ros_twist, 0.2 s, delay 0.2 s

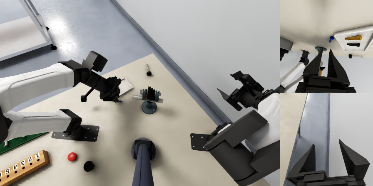R 287 -335 925, 78 20 -60, 59 -55 59, 75. L 215 138 847, 3 -68 -74, 100 6 -2, 21. Camera -93 5 1430, 51 4 -86, 8 -100 0

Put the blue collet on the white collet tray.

right_twist: {linear: {x: 0.000, y: 0.000, z: 0.000}, angular: {x: 0.00, y: 0.00, z: 0.00}}
right_gripper: {position: 0.075}
left_twist: {linear: {x: 0.019, y: -0.009, z: -0.006}, angular: {x: -0.05, y: -0.07, z: 0.05}}
left_gripper: {position: 0.021}
